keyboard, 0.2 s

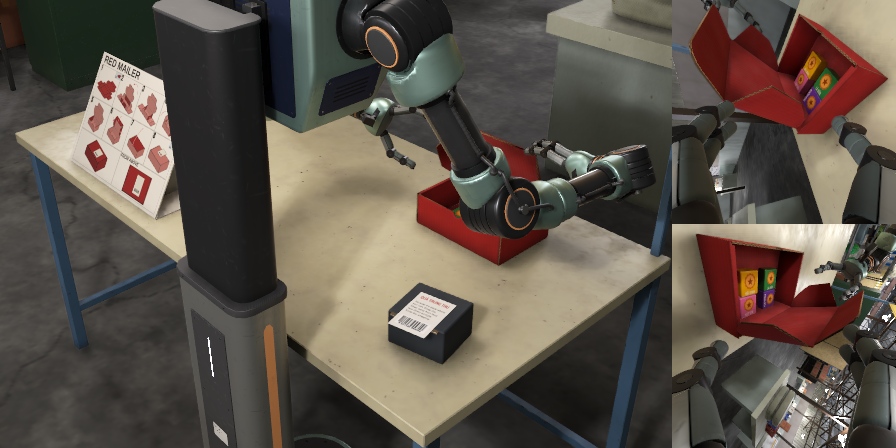R 408 840 1526, -39 49 78, -50 -82 26, 120, tips 0 -69 145, 12 68 147, -12 68 147. L 172 879 1778, 82 37 -43, -42 90 -4, 102, tips 0 60 146, 12 -59 147, -12 -59 147. Base. Camera 1048, -1 52 85, 100 3 0

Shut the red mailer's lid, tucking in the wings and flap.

R> r3 w5 i5 q8 l7 L> d2 w1 i6 e5 l5 x1
